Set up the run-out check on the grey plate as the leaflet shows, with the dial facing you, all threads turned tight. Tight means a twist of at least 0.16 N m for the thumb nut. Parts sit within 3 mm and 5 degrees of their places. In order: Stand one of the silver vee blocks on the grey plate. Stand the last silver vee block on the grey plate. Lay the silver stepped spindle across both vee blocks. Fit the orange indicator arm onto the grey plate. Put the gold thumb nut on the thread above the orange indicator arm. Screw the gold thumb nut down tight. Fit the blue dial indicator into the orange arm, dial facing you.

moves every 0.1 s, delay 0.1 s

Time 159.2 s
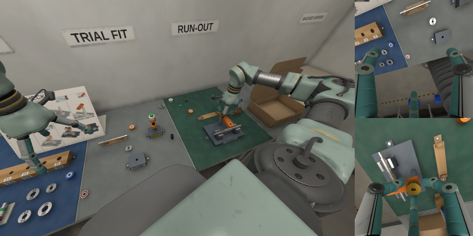C547 R567620373500600500546500589040t500472647i525514646m476514647e614553320 L408581299500600500583500556142t500582647i571459647m429459647e370529240

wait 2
Rt500508500i493496500m507496500
Rt500512500i490494500m511494500
Rt500512500i490494500
Rt500502499i497499499m503498498
Rt500505496i493497495m508495494
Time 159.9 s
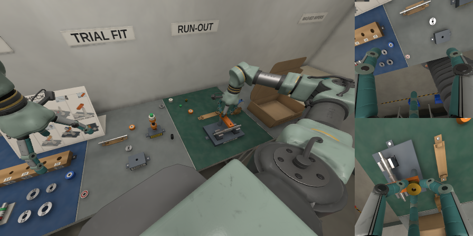C547 R567620373500600500546500589028t500479648i519511648m481512648e614553320 L408581299500600500583500556142t500582647i571459647m429459647e371529240

Rt500508495i489494493m512492492
R499498499500512500500t500507496i491495495m510493494
R499497499500534500500m510494496
R499497499500553500500i492496497m509494496
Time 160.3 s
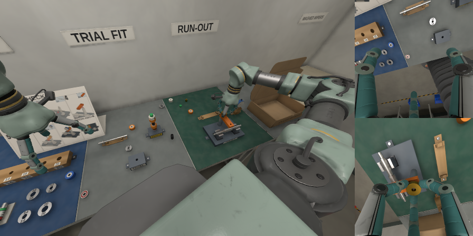C547 R567620373500600500552501585027t500478646i518510646m481511646e614553320 L408581299500600500583500556142t500582647i571459647m429459647e370529240

R499497499500563500500
R499497499500566500500
R499498499500567500500
R499498498500567500500
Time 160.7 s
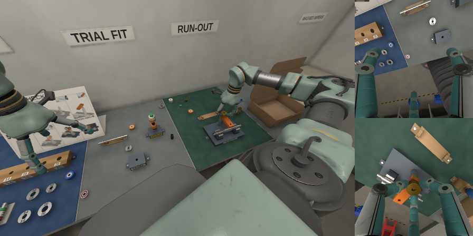C547 R567620373499600500596501528027t500479646i519510646m481512646e614553320 L408580299500600500583500556142t500582647i571459647m429459647e370529240

R499497498500567499500t500508497i490495495m511492494
R499497498500567499500i489494494m512490493
R499497499500567500500t500510496i487494493m513490493
R499497499501567500500
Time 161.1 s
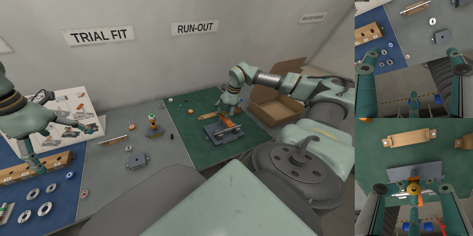C547 R567620373500600500587500451027t500479646i519510646m482511646e613553320 L408580299500600500583500556142t500582647i571459647m429459647e370529240

R499497499501567500500
R499497498500567500500m513489493
R499497499500567500500
R499497499500567500500
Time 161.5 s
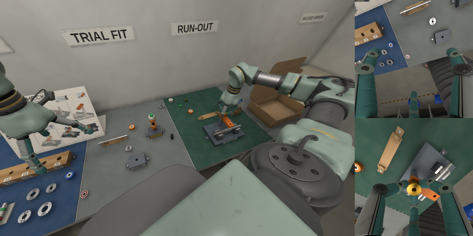C547 R567620373500600500525500403026t500479646i519510646m482511646e614553320 L408580299500600500583500556142t500582647i571459647m429459647e370529240

R499497499500567500500
R499497499500567500500
R499497499500567500500
R499497499500567500500
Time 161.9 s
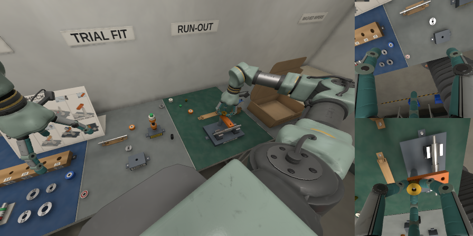C547 R567620373500600500448500415026t500479646i519510646m482511646e613553320 L408580299500600500583500556142t500582647i571459647m429459647e370529240

R499497499500567500500
R499497499501567500500
R499497499501567500500
R499497499500567500500i486495494m511490494
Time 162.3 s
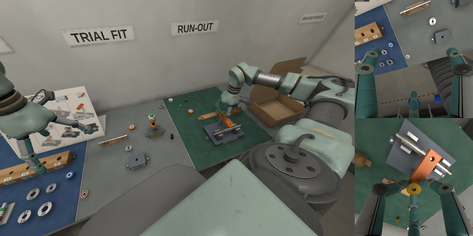C547 R567621373500600500402500478026t500479646i519510646m482511646e614553320 L408580299500600500583500556142t500582647i571459647m429459647e370529240

R499497499500567500500
R499497499500567500500
R500497499500567500500
R500497499500555500500
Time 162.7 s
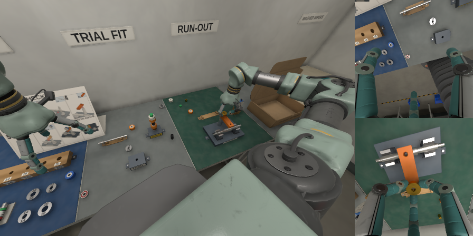C547 R567621373500600500416500555026t500478646i518510645m481510646e613553320 L408581299500600500583500556142t500582647i571459647m429459647e370529240

R500497499500534500500
Rt500507497i493498497m508493496
hold
hold
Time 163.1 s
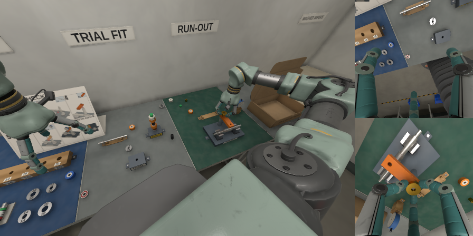C547 R567620373500600499444501583027t500478646i518510646m481510646e614553320 L408581299500600500583500556142t500582647i571459647m429459647e370529240

R500497499501500500500
hold
hold
Rt500509496i492497496m509493495
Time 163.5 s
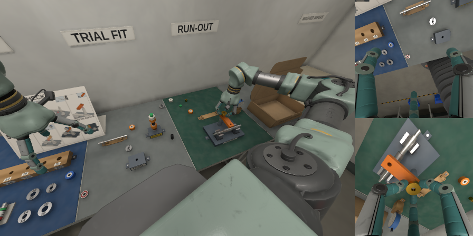C547 R567620373500600500444500583027t500478646i518510646m481510646e614553320 L408580299500600500583500556142t500582647i571459647m429459647e370529240

R500497499500499500500t500504498i496498498m505496497
R500497499500498500500t500499500i499500500m500500501
R499497499500496500500t500498500i501501500m499501500
R499498498500493500500t500497500i502502500m497501500
R500499498500481500500t500497500i503502500m497502500
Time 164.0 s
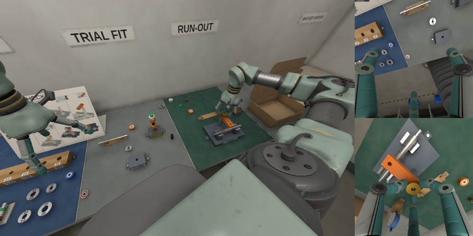C547 R567620373500600500442500581030t500475646i519511646m480510647e614553320 L408581299500600500583500556142t500582647i571459647m429459647e371529240

R500499498500462500500t500497500i503502500m497502500
R500499498500446500500i503502500m497502500
R500499498500438500500m498502500
R500499498500435500500i502501501
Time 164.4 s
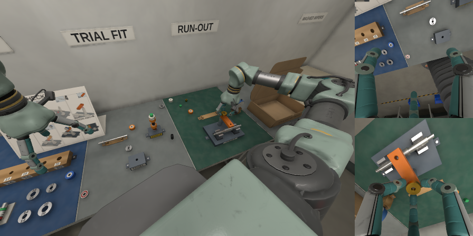C547 R567620373500600500412500547038t500472646i523513646m476512647e614553320 L408581299500600500583500556142t500582647i571459647m429459647e370529240

R500498499500434500500
R500498499500434500500
R499498499500434500500m500501500
R499499498501434500500
